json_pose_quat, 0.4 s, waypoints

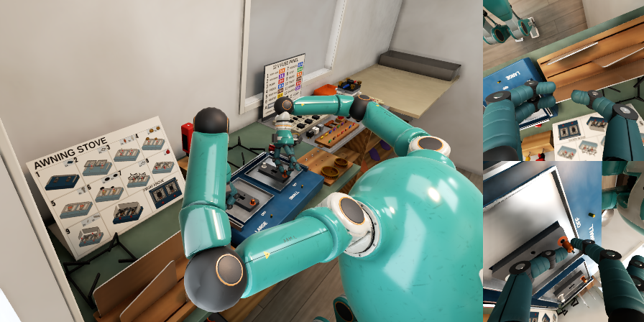R 462 -19 97, -43 33 -84, -86 11 49, 46, tips 0 -3 138, 12 19 148, -12 103 129. L 331 391 224, 0 0 -100, 25 97 0, 20, tips 0 19 129, 12 -18 131, -12 -18 131. Base. Camera -137 725 752, 62 -56 -55, -64 -76 5
{"right": {"position": [0.462, -0.019, 0.097], "rotation": [0.064, 0.607, -0.742, -0.278], "gripper": 0.046, "thumb": [0.000, -0.003, 0.138], "index": [0.012, 0.019, 0.148], "middle": [-0.012, 0.103, 0.129]}, "left": {"position": [0.331, 0.391, 0.224], "rotation": [0.001, 0.127, 0.992, -0.001], "gripper": 0.020, "thumb": [0.000, 0.019, 0.129], "index": [0.012, -0.018, 0.131], "middle": [-0.012, -0.018, 0.131]}, "base": [0.000, 0.000, 0.000]}

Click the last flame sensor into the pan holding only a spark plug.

{"right": {"position": [0.461, -0.020, 0.094], "gripper": 0.043, "thumb": [0.000, -0.002, 0.138], "index": [0.012, 0.013, 0.148], "middle": [-0.012, 0.106, 0.126]}, "left": {"gripper": 0.021, "index": [0.012, -0.019, 0.131], "middle": [-0.012, -0.019, 0.131]}}
